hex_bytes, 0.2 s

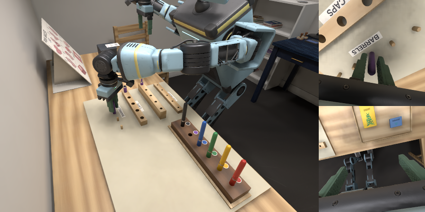R -73 290 1034, 0 100 0, -47 0 88, 110. L -185 487 588, -1 100 1, -35 0 -94, 23. Base. Camera 534, 1 63 78, 100 -2 0

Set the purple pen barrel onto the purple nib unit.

800800800800800800000800800800800800800FF4800800800
